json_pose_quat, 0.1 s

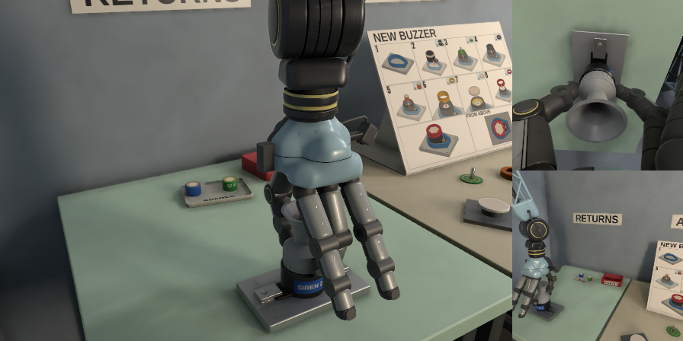R 481 -40 71, 1 0 -100, -100 -8 -1, 47, tips 0 -37 175, 30 115 165, 0 33 177, -30 115 165. Camera 90 199 374, 84 -37 -39, -41 -91 -2
{"arm": {"position": [0.481, -0.040, 0.071], "rotation": [0.003, -0.734, 0.679, -0.003], "gripper": 0.047, "thumb": [0.000, -0.037, 0.175], "index": [0.030, 0.115, 0.165], "middle": [0.000, 0.033, 0.177], "ring": [-0.030, 0.115, 0.165]}}

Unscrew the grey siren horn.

{"arm": {"rotation": [0.003, -0.814, 0.581, -0.002], "gripper": 0.031, "thumb": [0.000, -0.007, 0.165], "index": [0.030, 0.107, 0.170], "middle": [0.000, -0.011, 0.158], "ring": [-0.030, 0.107, 0.170]}}
